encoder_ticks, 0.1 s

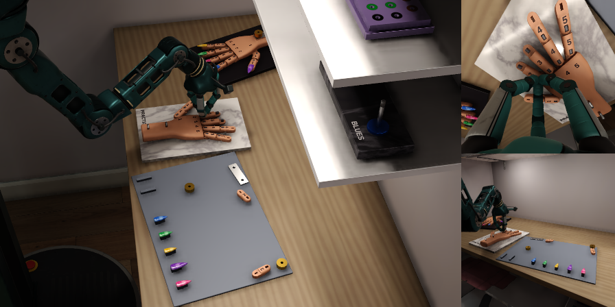R joints -29 20 94 -10 -74 -166, 509 218 52, 4 1 -100, -97 -26 -4, 0, tips 0 -7 153, 8 5 153, -7 4 154. Torso joints 657. Base. Camera 336 -1238 1389, 12 69 -72, 99 -16 0
1715,2279,3121,1932,1211,155,0,0,-7,153,8,5,153,-7,4,154,657,0,0,2048

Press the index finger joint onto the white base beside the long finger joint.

1716,2279,3120,1935,1211,155,0,0,-2,151,2,2,150,1,0,150,657,0,0,2048
